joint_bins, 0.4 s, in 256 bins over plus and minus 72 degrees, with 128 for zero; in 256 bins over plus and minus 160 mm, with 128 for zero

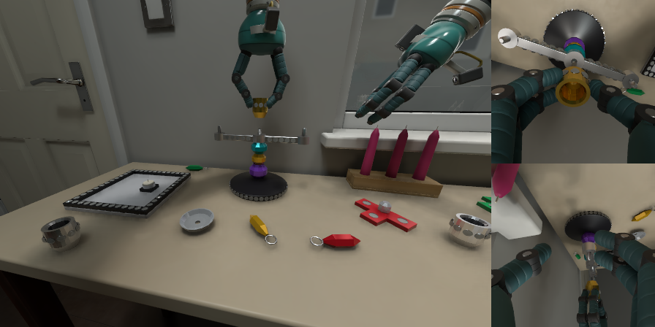R joints 97 73 -60 92 114 -68 -130, 574 -158 183, 10 56 -82, -98 20 1, 43, tips 0 -31 145, 12 29 147, -12 30 147. L joints 147 38 -123 73 -44 71 150, 577 52 204, 1 0 -100, -25 97 -1, 24, tips 0 23 145, 12 -18 146, -12 -19 147. Torso joints 395. Base. Head 10 20. Camera 189 16 201, 93 16 -34, 17 -98 0

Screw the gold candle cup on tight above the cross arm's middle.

128 128 128 128 128 128 128 87 128 128 128 128 128 128 128 128 128 127 128 127 133 126 122 131 18 128 128 128 128 128 128 128 128 128 128 128 128 128 128 128
